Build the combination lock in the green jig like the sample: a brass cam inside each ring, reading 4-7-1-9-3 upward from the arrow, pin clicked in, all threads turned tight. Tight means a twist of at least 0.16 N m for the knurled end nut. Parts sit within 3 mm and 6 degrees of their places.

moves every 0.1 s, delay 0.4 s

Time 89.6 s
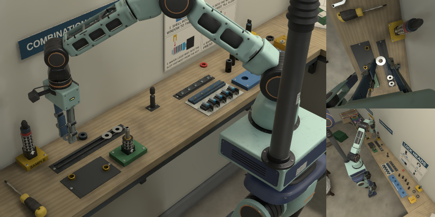C537 R433753561499600500430499572033e514647571

R545499511
R544500511
R541501510
R534501509
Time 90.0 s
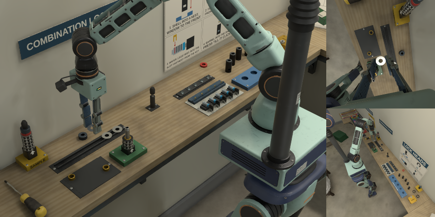C537 R452750566499600500430499572033e528634573

R523502506
R512504503
R504504501
hold
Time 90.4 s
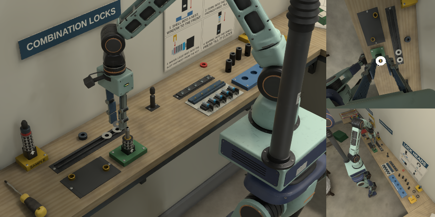C537 R469751570499600500430499572033e540626573

R500501500
hold
hold
hold
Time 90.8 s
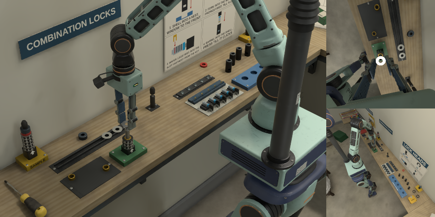C537 R473752571500600500430500572033e541625573

R500504500
R499509499
R499510499
R500508500
R501509500
R500512500
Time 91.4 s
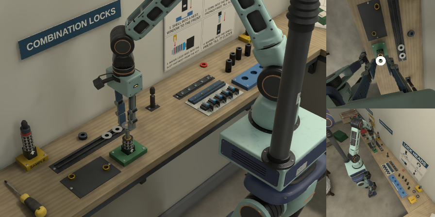C537 R473754570500600500430500572033e540626574

R500513500
R500513500
R500512500
R500510500
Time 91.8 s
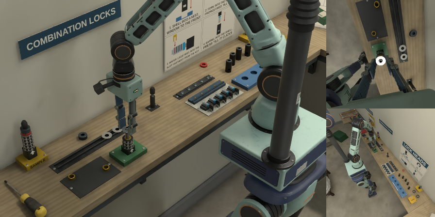C537 R473758570500600500430500572033e537628574

R500506500
R500503500
hold
R500500500500500500511
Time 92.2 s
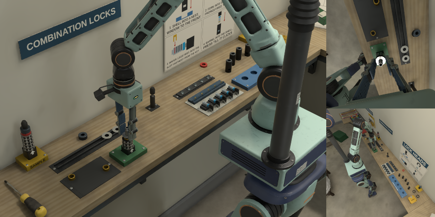C537 R473763570500600500430500572033e534630575

hold
hold
hold
hold
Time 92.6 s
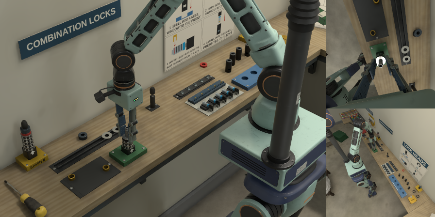C537 R473764570500600500430500572035e534630575

hold
R500488500
R498476499500500500491
R492470495
R484472489
R472482481
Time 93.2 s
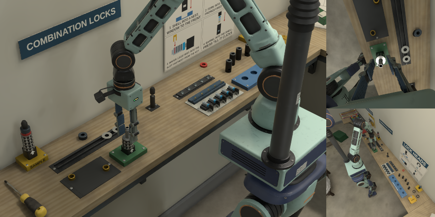C537 R473764570500600500430500572044e535629575

R463494475
R458501472
R458502471
R460504472
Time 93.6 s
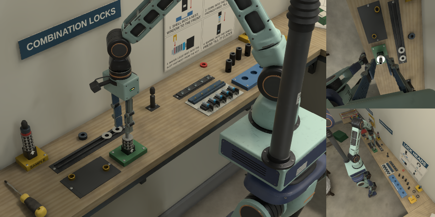C537 R467751567499600500430499572035e536628572

R460507473
R462515474
R465523476
R474529482
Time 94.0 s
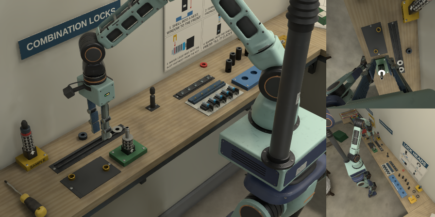C537 R449751555501600500430500572035e522638569

R483530489
R492524495
R497517498
R499509500
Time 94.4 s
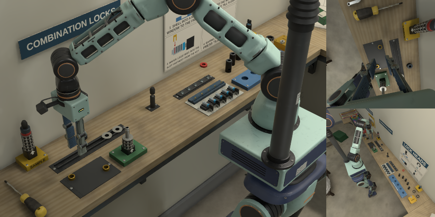C537 R434759545501600500430500572035e509652563

hold
R500501500
hold
hold
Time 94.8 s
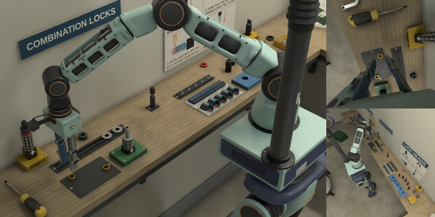C537 R430768542500600500430500572035e506657562

R502514500
R502527500
R501527500
R500519500
R500510500
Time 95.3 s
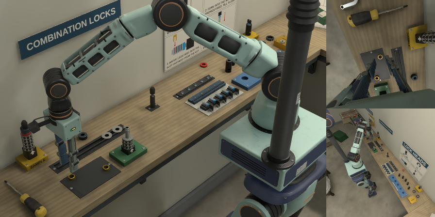C537 R430769542500600500430500572035e505657562

R500505500
hold
hold
R500499500500500500482
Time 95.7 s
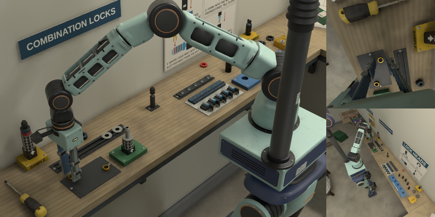C537 R431780543500600500430500572035e503662562

hold
R500500500
hold
hold
hold
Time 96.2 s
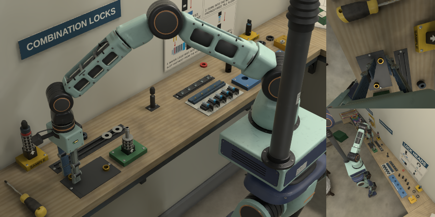C537 R431780543500600500430500572032e502662562

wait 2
R500493500
R501483500
R501470501
R502461502
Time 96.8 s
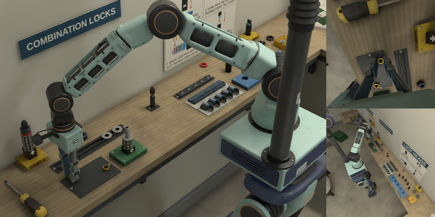C537 R431780543500600500430500572020e502662562

R507457505
R514460509
R521465514
R527473518
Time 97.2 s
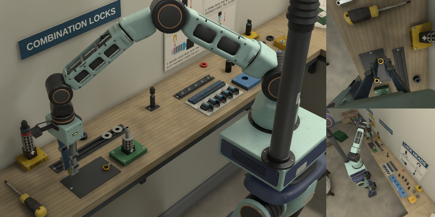C537 R431769543499600500430499572020e506655563

R531481522
R534488524
R536494525
R536497525
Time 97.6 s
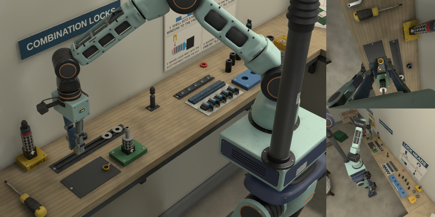C537 R440753548499600500430499572020e517642566

R537499526
R536500525
R534501523
R529501520
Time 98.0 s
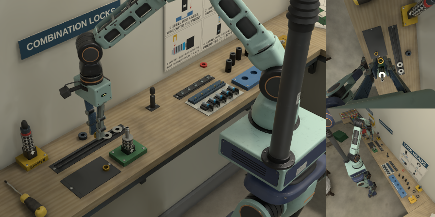C537 R455750559499600500430499572020e530632571

R519502513
R510503507
R504504503
hold
